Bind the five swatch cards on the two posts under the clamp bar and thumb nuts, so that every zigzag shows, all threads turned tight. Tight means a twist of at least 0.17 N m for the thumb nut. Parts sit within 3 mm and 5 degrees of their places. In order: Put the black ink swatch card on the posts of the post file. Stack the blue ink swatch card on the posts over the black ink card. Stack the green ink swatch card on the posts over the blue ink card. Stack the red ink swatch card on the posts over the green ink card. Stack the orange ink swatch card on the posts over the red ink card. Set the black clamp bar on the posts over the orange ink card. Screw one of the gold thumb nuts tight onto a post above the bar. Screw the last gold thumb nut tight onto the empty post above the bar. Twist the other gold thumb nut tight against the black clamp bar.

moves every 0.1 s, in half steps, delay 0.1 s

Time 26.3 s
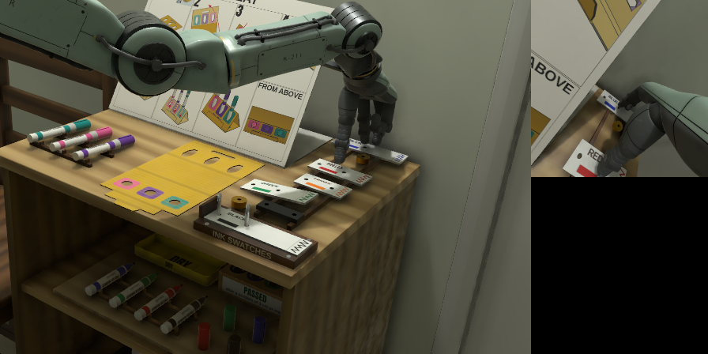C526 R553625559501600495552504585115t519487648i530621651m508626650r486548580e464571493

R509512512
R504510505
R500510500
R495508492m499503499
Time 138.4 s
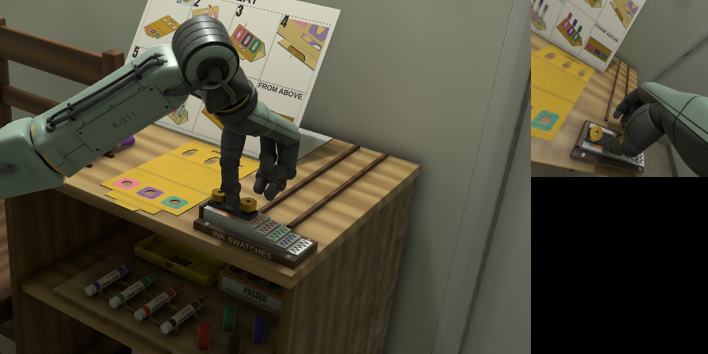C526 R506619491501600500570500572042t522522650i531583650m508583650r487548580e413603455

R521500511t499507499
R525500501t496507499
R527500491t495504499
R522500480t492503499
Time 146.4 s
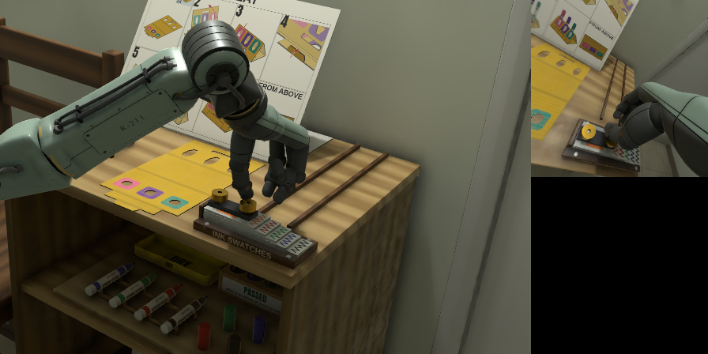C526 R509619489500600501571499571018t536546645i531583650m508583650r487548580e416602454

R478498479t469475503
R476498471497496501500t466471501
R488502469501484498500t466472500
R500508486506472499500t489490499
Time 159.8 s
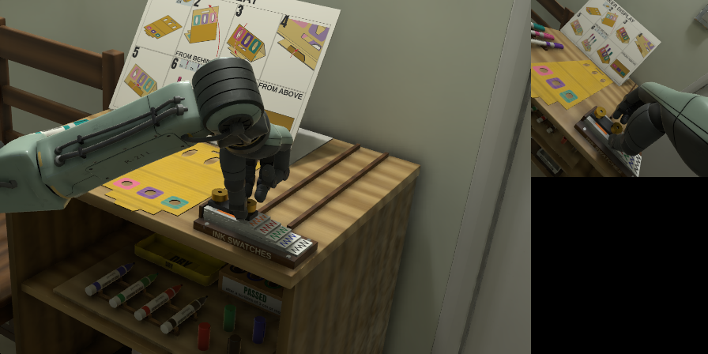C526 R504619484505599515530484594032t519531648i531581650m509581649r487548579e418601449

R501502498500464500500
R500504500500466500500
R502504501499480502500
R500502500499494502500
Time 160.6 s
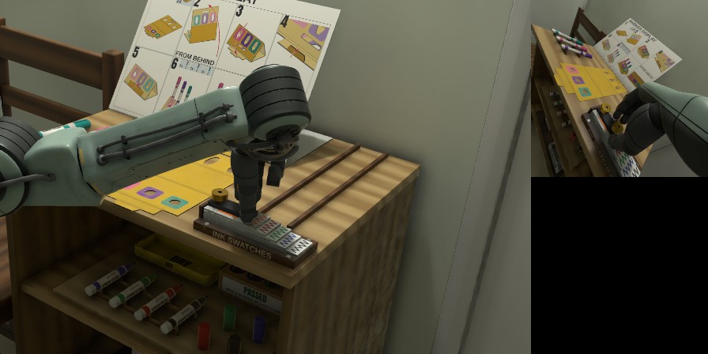C526 R504620484500599516500484599032t519531648i531581650m509581649r487548580e429597449

hold
Rt500504500i500496500m500496500
Rt500499500i500496500m500496500
Ri500496500m500496500
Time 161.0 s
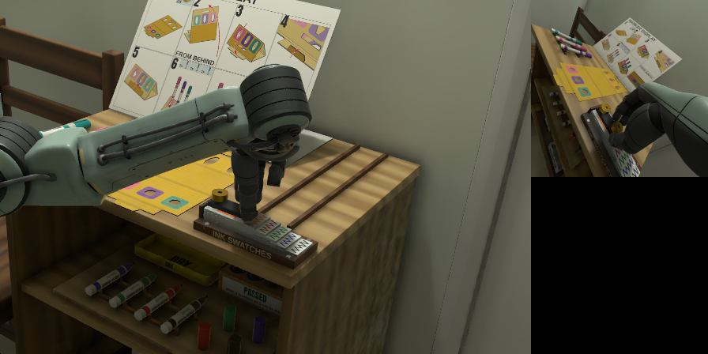C526 R505620484500599515500485599024t519534649i531577650m509577649r487548580e429597449

Ri500496500m500496500
Ri500496500m500496500
Ri500495500m500501500
Rt500505499i499499499m499499499
Rt501515497i499495498m499494498r500500497
Rt503526492i498489495m499488495r500500496
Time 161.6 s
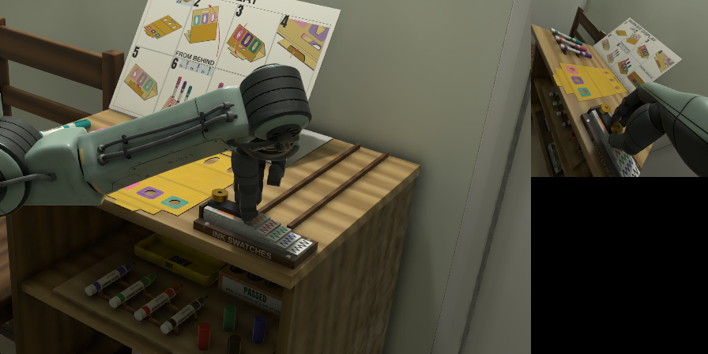C526 R505620484500599516500484599021t519533648i531572650m508574649r487548580e429597449

Rt503527490i498487495m499487494
Rt502520494i498490497m500491496r500500497
R499498502500502500500t501520494i498489497m500489496r500500497
R499498502500516500500r500500497
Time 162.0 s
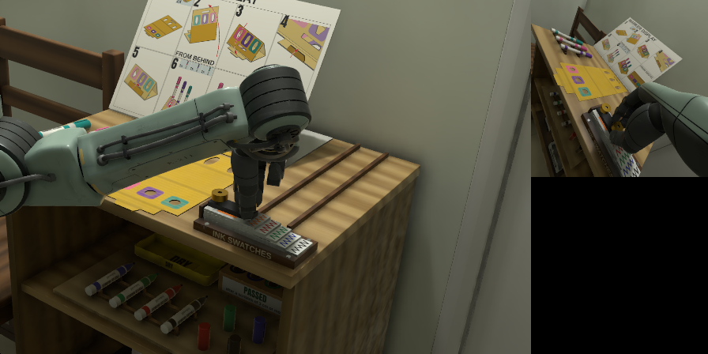C526 R504620484500599515500485599015t520538648i531572649m507572649r487548575e429597449

R499500502500530500500i498489496r500501497
R500500500501536498500r500501497
R500500500501536498500t503521493r500501497
R500500500500536500500
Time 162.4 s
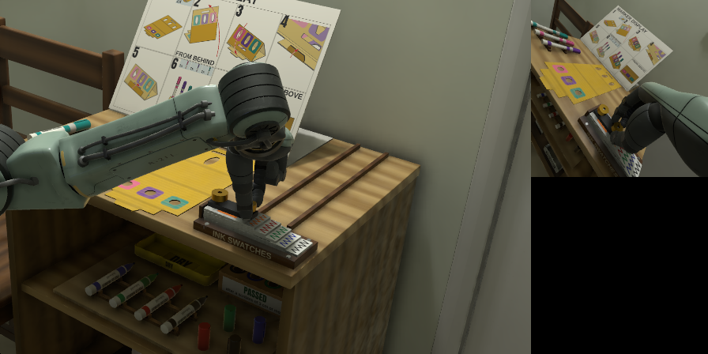C526 R504620484503599515518485597015t518537648i531571649m508572650r487549571e422600449

R500500500500536500500t506521494m499489495r500501497
R500500500501536498500t507523492m499488494
R500500500501538498500r500501498
R500500500500538500500r500501499
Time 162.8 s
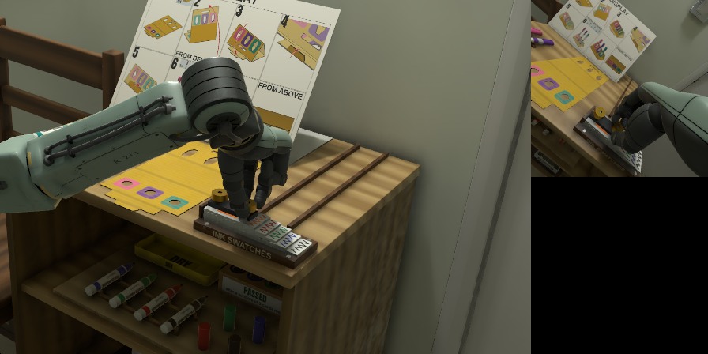C526 R504620484507599514544485588015t517537648i531570649m508572650r487550568e413603450

R499500502500536500500t507526491i497488495m499486493
R499500502501536498500t507522493i498489496m499488494
R499500502501536498500t507525491i497488495m499486493
R500500500500538500500t508529489i497486495m499485493
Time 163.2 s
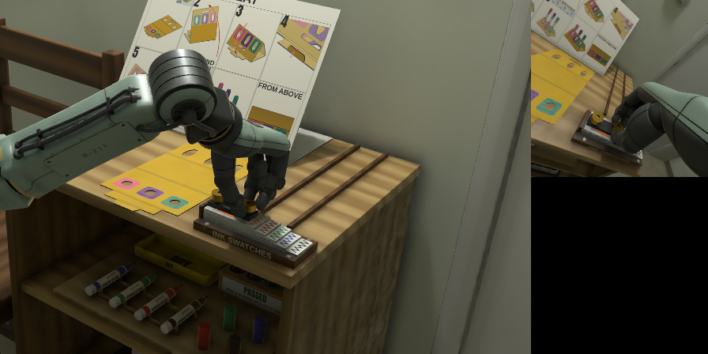C526 R504620484511599511567484573015t517538648i531571649m508572649r487551567e404605451

R499500502500538500500t508530488m499484492
R500500500500536500500i498485494
R500500500500534500500
R500500500501522498500
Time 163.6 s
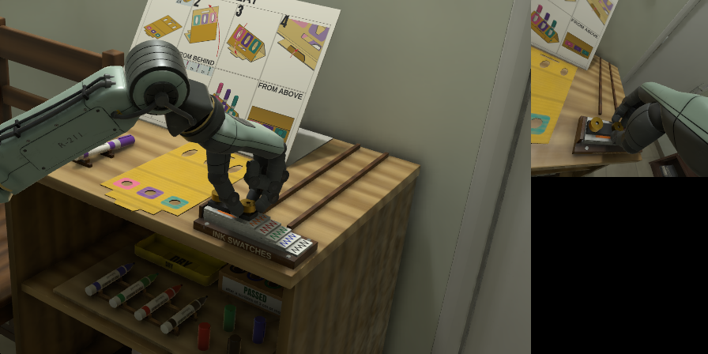C526 R504620484513599508585485551014t518538647i531571649m507572649r487551567e397607452

hold
hold
R502498501t507522493i497489496m500488495
Rt502508498i499496499m500496498
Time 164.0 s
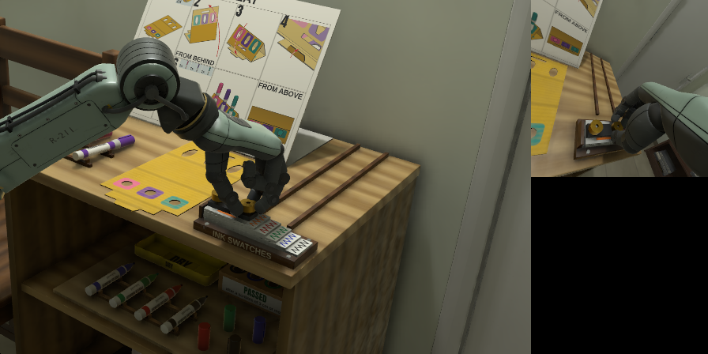C526 R504620484514599507589484543014t517538647i532570649m507571649r487551567e395607452

R501496503t500499500i500501500m500501500
R500496500500498500500
R500496500500484500500i500501500m500501500
R500498500500470500500t501501500i500501500
R501498498500464500500t501498500i500503500m500503500
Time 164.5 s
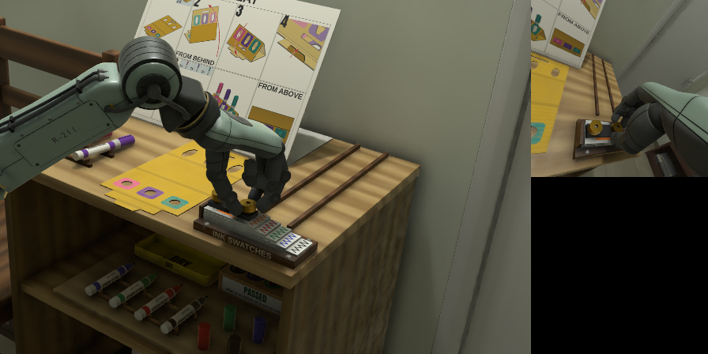C526 R504620484514599508587484547018t517536648i532572649m507573650r487551567e396607452

R501498498500464500500t501494500i500508500m500508500r500499504
R501498498500464500500t502493500i499508500m501508500r500497507
R501498498500464500500t502496500r500498509
R501500498500464500500t501500500r500499507
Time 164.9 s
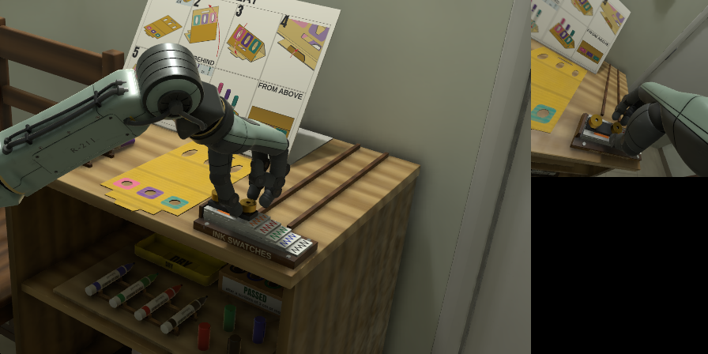C526 R504619484512599511570484569030t518531648i532579649m507580650r487550571e403606451

R501500498499464502500r500500505
R500500500499464502500r500500503
R503500499500464500500
R503500499502464501500r500500501
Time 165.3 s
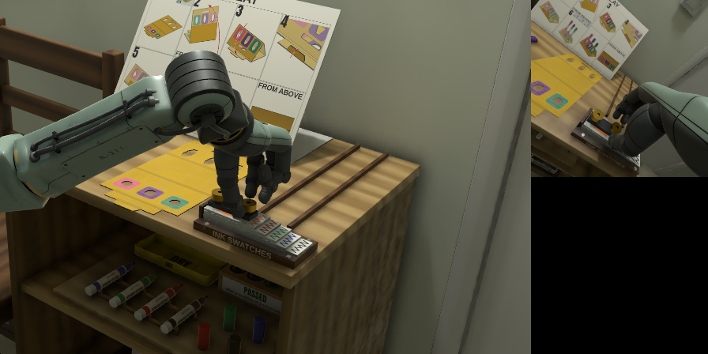C526 R504619484508599513549484586032t519530648i531581649m508582650r487549578e411604450

R501500498501464503500
R500500500499464502500
R502500501500464500500
R502502501500464500500
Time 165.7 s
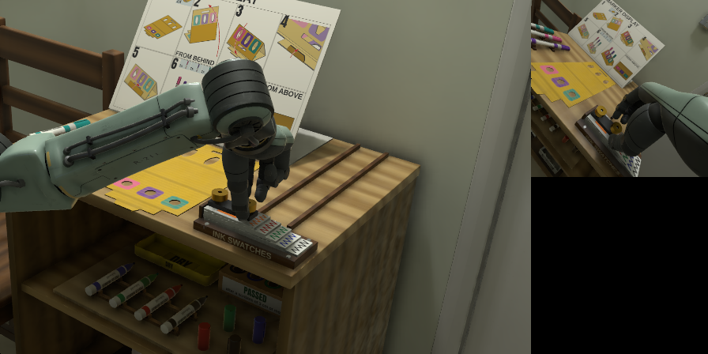C526 R504619484504599515523484596032t519531648i531581649m508582650r487549579e421600449

R501506498500466500500
R500504500500480500500
R500500500499494502500
hold
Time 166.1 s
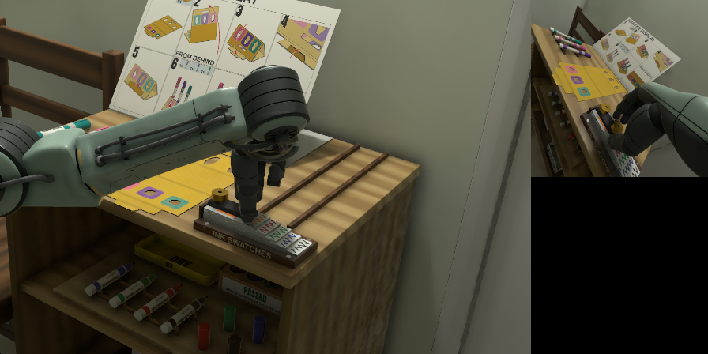C526 R505620484501599516501484599032t519531648i531581649m508582650r487549579e428597449

R500500500
hold
hold
Rt500502500i499498500m500497500
Rt500503501i499497501m500495500
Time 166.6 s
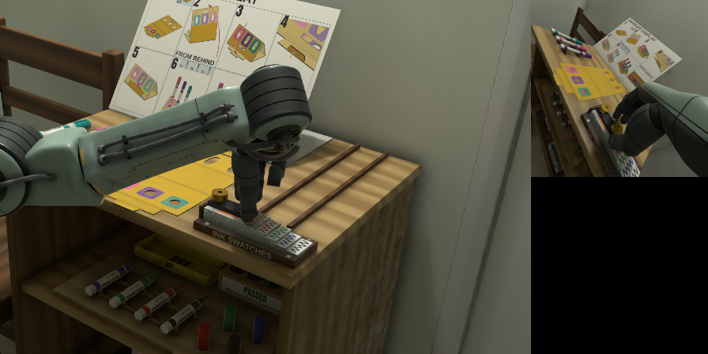C526 R505620484500599516500484599032t519531648i531581649m508582650r487549579e429597449

hold
Rt500503500i500496500m500495500
Rt500501500i500494500m500495500
Rt500499500i500494500m500495500
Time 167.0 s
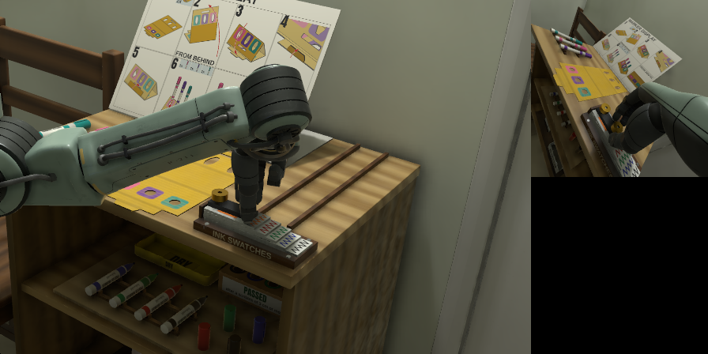C526 R505620484500599515500485599024t520533649i531577650m508576650r487549579e429597449

Rt500499500i500495500m500495500
Ri500494500m500499500
Rt500505499i500497499m500499499
Rt501516496i499494497m500494497r500500498
Rt502527492i498488495m499488495r500500496
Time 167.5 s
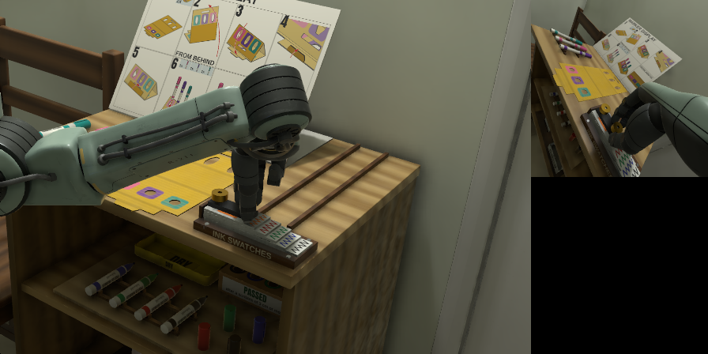C526 R505620484500599515500485599019t520534648i531571650m508573650r487549579e429597449

Rm499488495
R500500500500508500500t502521493r500500497
R500500500500522500500i497488496r500500497
R500500500501534498500r500500497
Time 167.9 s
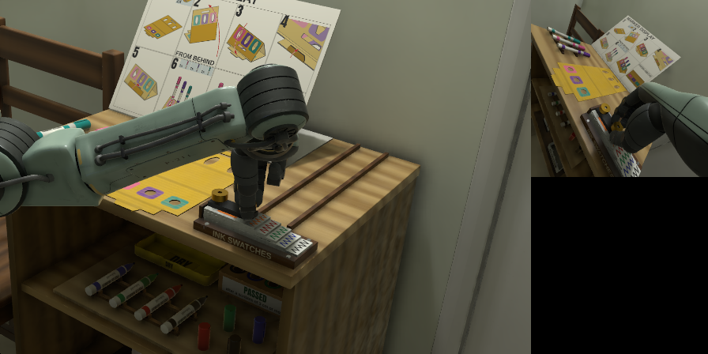C526 R505620484501599515505485599015t519538648i531571650m508572649r487549575e428597449

R497500501501538498500r500500497
R499500502501536498500t504522493i498487495m500488495r500501497
R500500500500536500500t507525492i497486495m500486494r500501497
R500500500500538500500t508529490i497485494m499485493r500501497
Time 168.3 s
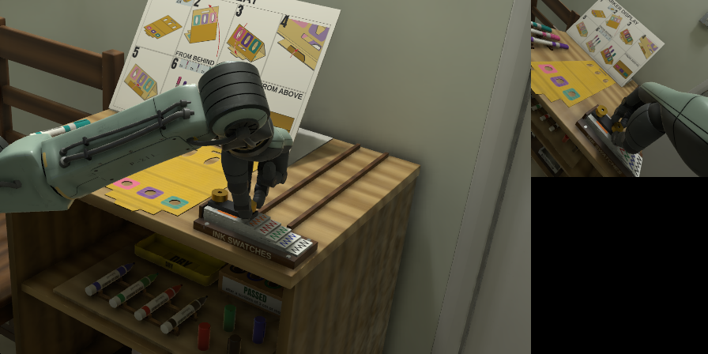C526 R504620484505599515531484594014t516538648i531570650m508572650r487549571e419601449

R500500500500538500500t509530489i496485494m499483492
R500500500501536498500m499484492r500501498
R502500501501536498500t510530489i496484494r500502499
R500500500500538500500
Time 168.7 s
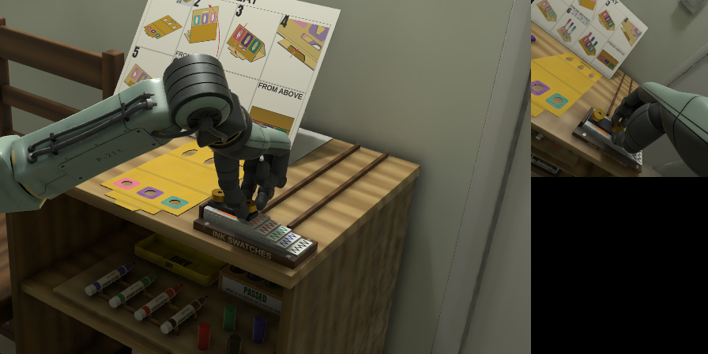C526 R504620484509599513556484581014t516538648i531570650m507571650r487550568e409604450

R500500500500538500500
R502502501500536500500
R502502501500536500500
R500500500501538498500
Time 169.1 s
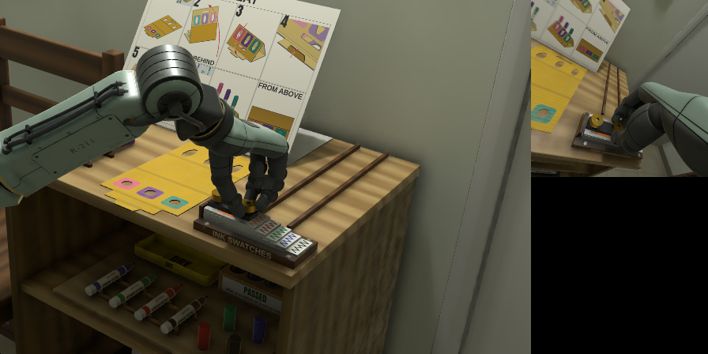C526 R504620484512599510576485563014t516538648i531570650m507571649r487552568e401606452

R500500500501538498500t510531488i497483493
R502500501498530499500
hold
hold
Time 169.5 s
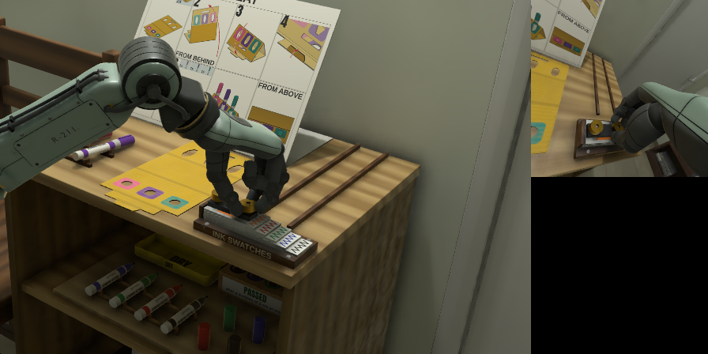C526 R504620484514599506589485544013t517538648i532569650m507572650r487552568e396607453

hold
R501500498t504516495i498492497m500492496
R501498498t499500500i499500500m500499500
Rt500499500i500501500m500501500
R501498498501498498500
R501498498500484500500t500500499i500500499
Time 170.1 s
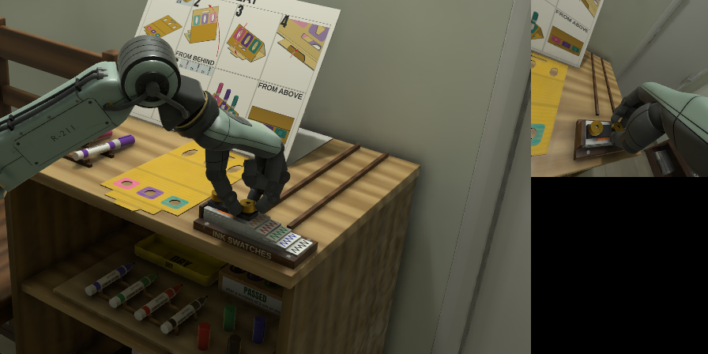C526 R504620484514599506589484543018t518535648i532571650m507573650r487552568e395607453

R501498498500470500500i500500499m500501500
R501498498502464501500t500496500i500504500m500505500r500500501
R501498498502464501500t500493500i500511500m500509500r500498505
R501498498500462500500t501492501i498511500m501507500r500497508
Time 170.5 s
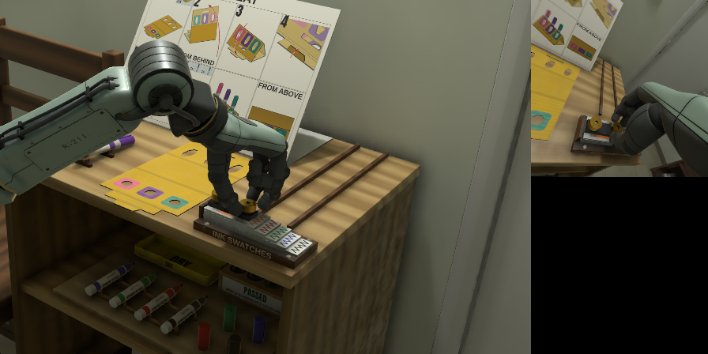C526 R504620484513599510578484561023t518533648i532574650m507576650r487552568e399606452

R501500498500462500500t501497501i499507500r500497508
R501500498500464500500t501501501i499501501r500499506
R501500498499464502500t500503500i500499500r500500504
R500500500499464502500i500499500
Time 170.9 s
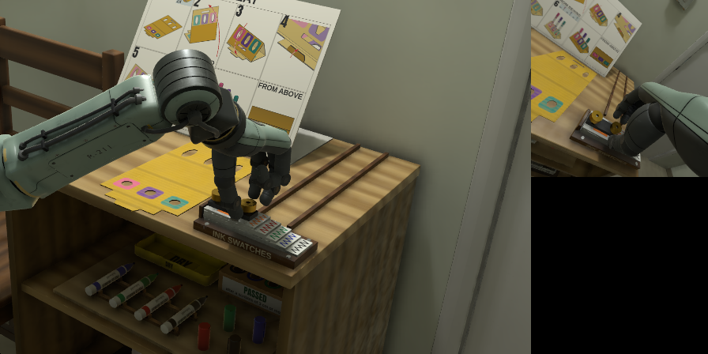C526 R505620484510599513557484580034t519529649i531582650m508582650r487549578e407605451

R500500500502464501500
R502500501502464501500
R503498499500464500500
R501498498499464502500
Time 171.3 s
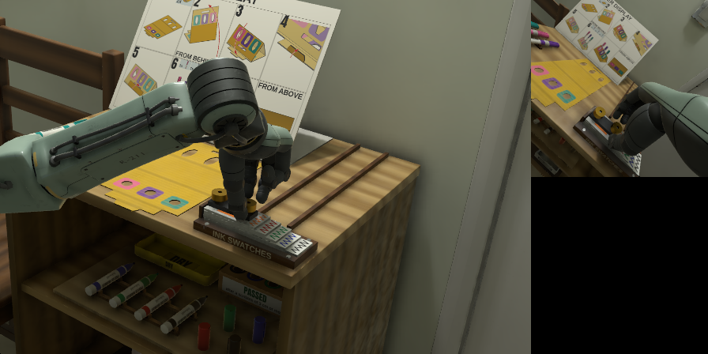C526 R505620484506599515533484593032t519530649i531582650m508582650r487549579e416602449

R500500500499464502500
R502504501500464500500
R502506501500466500500
R500504500500480500500
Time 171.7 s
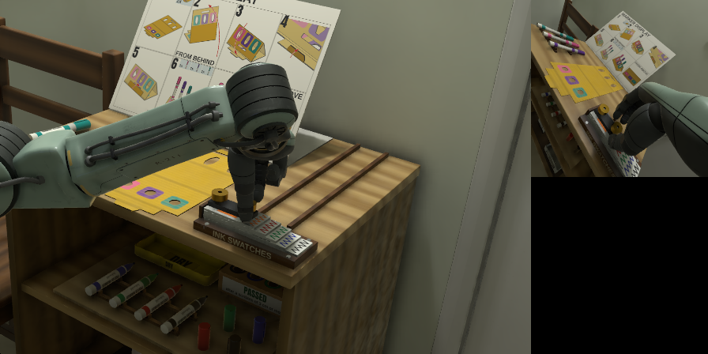C526 R505620484502599516506484599032t519530649i531582650m508582650r487549579e425598449

hold
hold
R500498500499500502500
hold
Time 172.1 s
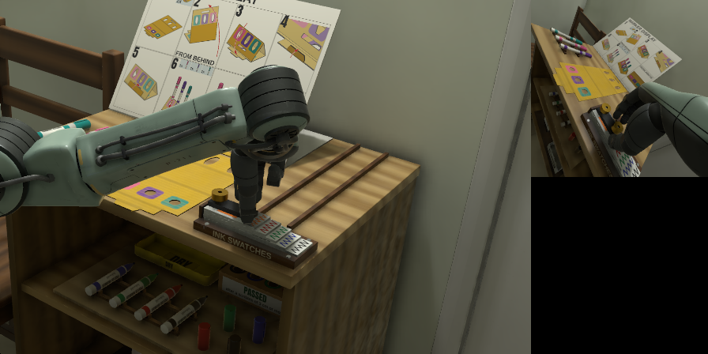C526 R504620484501599516500484599032t519530649i531582650m508582650r487549579e428597449

R500500500500500500500
Rt500501500i500499500m500498500
R500500500t500505500i500495500m500495500
Rm500495500
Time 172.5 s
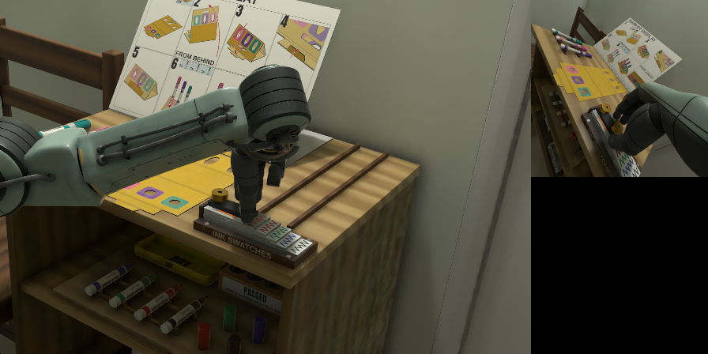C526 R504620484500599516500484599031t519531649i531581650m508581650r487549579e428597449

Rt500504500i500495500m500495500
Rt500499500i500495500m500495500
Ri500495500m500495500
Ri500495500m500494500
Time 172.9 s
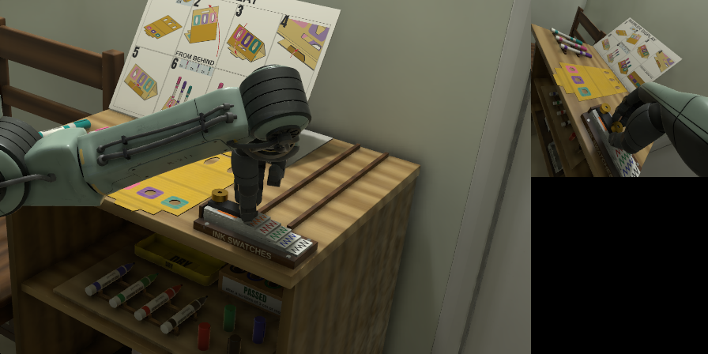C526 R505620484500599516500484599022t520533649i531574650m508574650r487549579e429597449

Ri500495500m500499500
Rt500506499i499499499m500498499
Rt501516496i498495498m499494497r500500498
Rt502527491i498489495m499488494r500500496
Rt503532488i497484494m499484492
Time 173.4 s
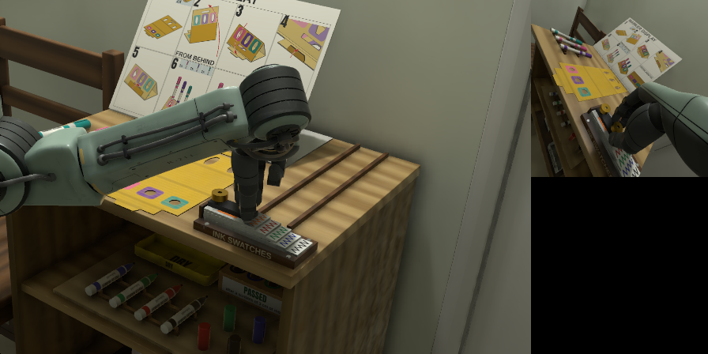C526 R505620484500599516500484599018t520535648i531572650m508572650r487549579e429597449

R500500500500502500500r500500497
R500500500500516500500t502524492i498487495m499487494r500500497
R500500500500530500500t501520494i498488496m499488495r500500497
R500500500501536498500t502520494r500500497
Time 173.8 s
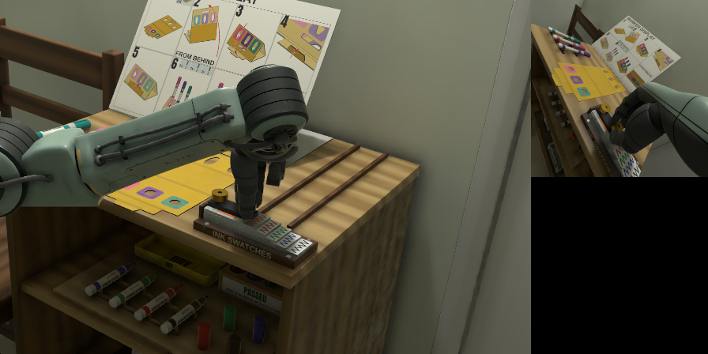C526 R505621484501599515505485599015t520538648i531572649m508571650r487549574e427598449

R500500500501536498500r500501497
R500500500500536500500t505522493m500487494r500501497
R500500500500538500500t506526491i498488496m500485493r500501497
R500500500501538498500t508529489i498486495m499483492
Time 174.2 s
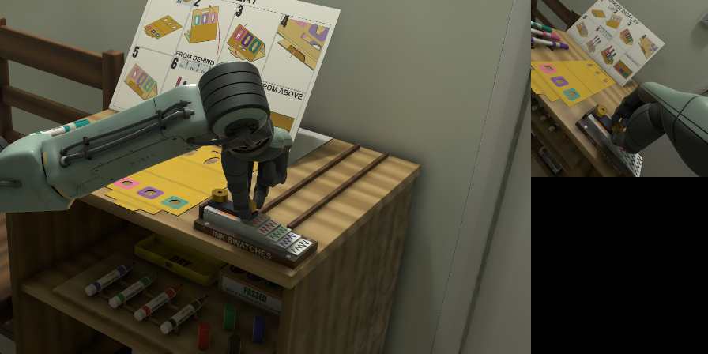C526 R504620484505599514531485594015t516537648i531570649m508572650r487550570e418602449

R498500499501536498500t509530488m499483491r500501498
R498500499500536500500t510530489i496485494r500502499
R499500502500538500500
R499500502500538500500
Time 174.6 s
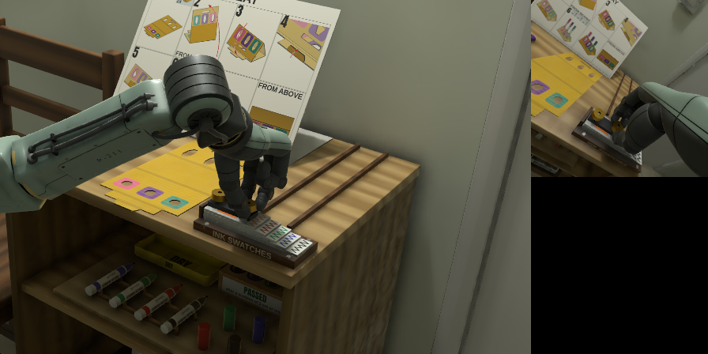C526 R504621484509599513556484581013t515539647i532570649m509571650r487551568e408604450

R497500501500536500500t513530489
R496500502500536500500
R496500502500538500500t515529489i497483493
R496500502500538500500
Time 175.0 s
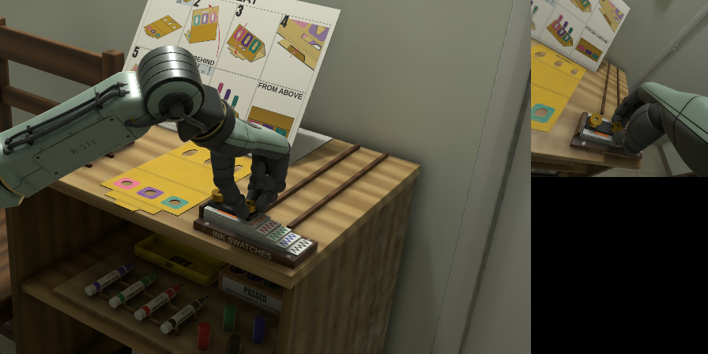C526 R505621484512599510576485563013t512539647i531571650m509570649r487552568e401606452

R495500504501534498500t517529489m498487494
R495500504501522498500
Rt518530488i496482492
hold
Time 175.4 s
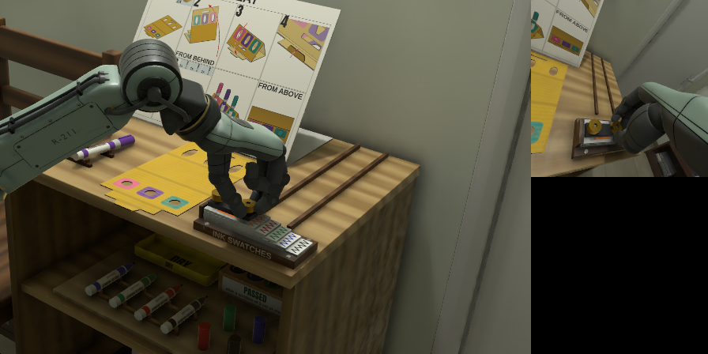C526 R505621484515599507589484543012t514539647i532571650m508568648r487552568e395607452

hold
R497498505t509515496i497490497m500494498
Rt498499500i500499500m500503501
R496496507t498499500i500499500m500504501
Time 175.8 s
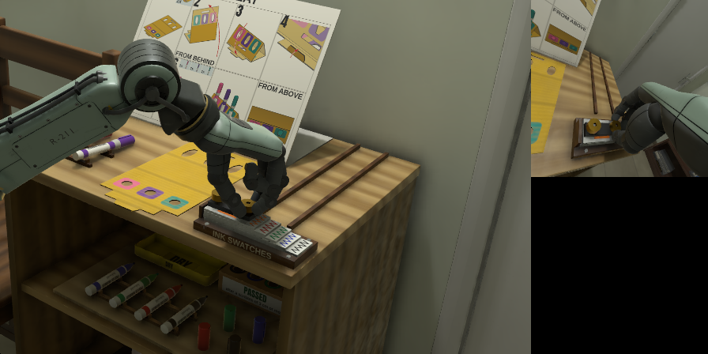C526 R505621483515599507589484542010t516540647i532573650m507565647r487552568e395607452

R496496507500496500500t499499500i500499500m500504501
R497498505499484502500t500499500i499500500
R498498503499470502500i499500499m500502500
R499500502500462500500t501495500i500505499m500505499r500500501
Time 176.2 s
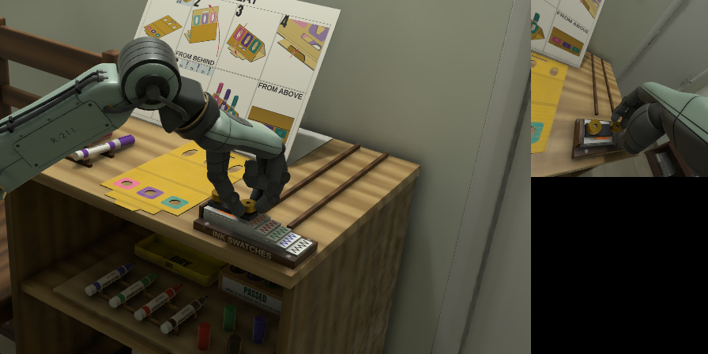C526 R505620484514599507587484547016t513537647i532574651m507571649r487552568e396607452

R500498500500462500500t504492501i500509499m501511500r500498505
R500498500500462500500t506491501i499508500m501512500r500497508
R501498498502462501500t504496501i499504500m501508501r500497508
R501500498502464501500t502501501m500502501r500499506
